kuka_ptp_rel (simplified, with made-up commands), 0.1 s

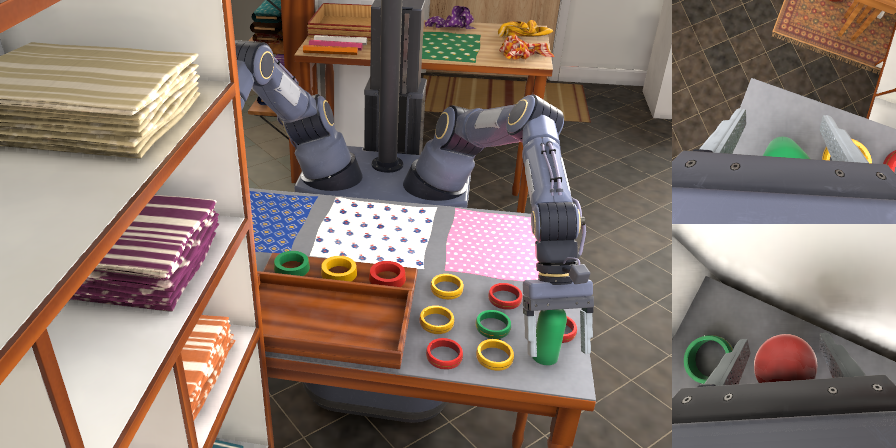R joints -4 44 -24 70 -34 48 65, 625 -423 57, 24 -43 -87, -87 -50 0, 80. L joints 19 54 15 42 -38 53 11, 733 416 64, 47 13 -87, 26 -97 -1, 85. Torso joints 399. Base. Camera 1716 233 940, -82 -18 -55, -20 98 -2

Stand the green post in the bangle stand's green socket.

R: PTP_REL {A1 -0.02, A2 -0.07, A3 -0.02, A4 0.10, A5 -0.02, A6 -0.05, A7 0.02}
L: PTP_REL {A1 -0.06, A2 -1.03, A3 -0.11, A4 1.29, A5 0.00, A6 -0.17, A7 0.42}
